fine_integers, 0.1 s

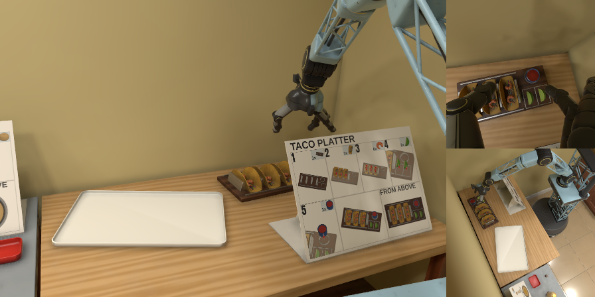R 939 -78 1052, 49 -6 -87, -7 -100 2, 99, tips 0 -62 176, 30 124 157, 0 61 178, -30 124 157. Camera -207 509 1461, 89 -26 -37, -27 -96 4
93898,-7829,105230,29952,-982,7919,9939,0,-6196,17580,3035,12447,15724,0,6073,17817,-3034,12436,15717

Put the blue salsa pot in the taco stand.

91519,-5135,108825,30177,-562,8325,12081,0,-7496,17580,3034,12451,15745,0,7173,17817,-3034,12397,15692
